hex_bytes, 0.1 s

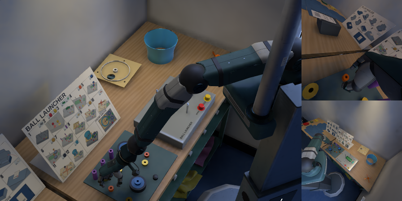R -156 1361 787, 1 99 -15, -100 0 -5, 29, tips 15 16 125, 15 77 126, 6 43 74. Base. Camera 2249, 0 74 68, 100 0 0

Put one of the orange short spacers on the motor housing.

7F77FF837800800800C4180080D8008007F2800800800800800800800
